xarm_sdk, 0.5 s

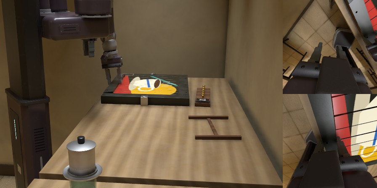R 320 127 46, 10 -8 -99, 76 -63 13, 44. L 280 328 158, 0 0 -100, 0 -100 0, 50. Base. Camera -529 -1384 456, 53 80 -26, 83 -55 0
right.set_servo_cartesian([319.8, 127.0, 45.8, 172.4, -0.1, 50.4])
right.set_gripper_position(398)
left.set_servo_cartesian([280.3, 327.5, 158.4, -179.7, 0.0, 0.1])
left.set_gripper_position(448)
base.move(0.0, 0.0, 0.0)

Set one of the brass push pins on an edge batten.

right.set_servo_cartesian([319.9, 127.1, 46.3, 172.1, -0.3, 50.4])
right.set_gripper_position(534)
left.set_servo_cartesian([280.8, 327.6, 158.3, -179.7, 0.0, 0.1])
base.move(0.0, -0.1, 0.0)
